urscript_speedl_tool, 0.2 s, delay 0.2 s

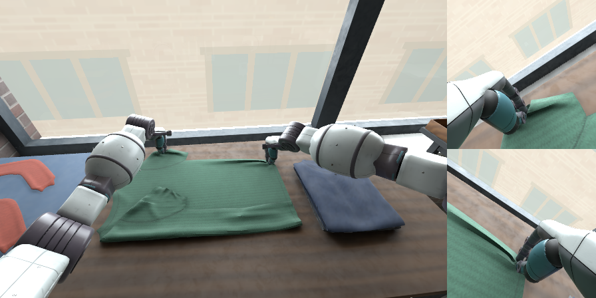R 214 655 699, 0 100 1, -8 -1 100, 0, tips 23 53 151, 29 71 154, 6 67 152. L -295 655 768, 0 100 2, 9 2 -100, 0, tips 22 -55 149, 30 -66 153, 6 -68 153. Base. Head -5 40. Camera 1475, 0 64 77, 100 0 0

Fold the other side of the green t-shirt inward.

speedl(in_tool([0.000, -0.006, -0.024, -0.04, 0.01, -0.01]), a=5) # right
rq_move(255) # right
set_thumb([0.000, 0.000, 0.000]) # right
set_index([0.000, 0.000, 0.000]) # right
set_middle([0.000, 0.000, 0.000]) # right
speedl(in_tool([0.000, 0.007, -0.067, 0.06, 0.01, 0.00]), a=5) # left
rq_move(255) # left
set_thumb([0.000, 0.000, 0.000]) # left
set_index([0.000, 0.000, 0.000]) # left
set_middle([0.000, 0.000, 0.000]) # left
set_base([0.000, 0.000, 0.00])
set_head([0.00, 0.00])
